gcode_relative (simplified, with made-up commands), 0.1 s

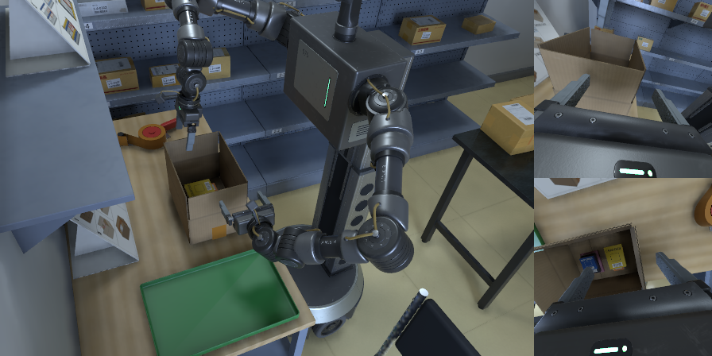R 506 -143 257, 17 -1 -99, -5 -100 0, 110. L 431 147 203, -5 -98 -17, -100 5 -1, 110. Base. Camera 807 938 1123, -36 -63 -68, -89 45 6

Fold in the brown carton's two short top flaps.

T1 G91 G1 X0.7 Y5.2 Z-10.1
T2 G91 G1 X-1.2 Y-9.0 Z-2.7
